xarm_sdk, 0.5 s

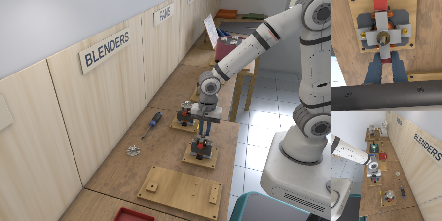R 420 177 94, -1 0 -100, 98 18 -1, 15. Camera 185 915 695, 41 -73 -55, -87 -49 0
arm.set_servo_cartesian([419.7, 176.7, 93.8, -179.7, 0.1, 100.5])
arm.set_gripper_position(114)

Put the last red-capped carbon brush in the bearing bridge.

arm.set_servo_cartesian([419.3, 178.5, 93.5, -179.7, 0.1, 100.5])
arm.set_gripper_position(214)
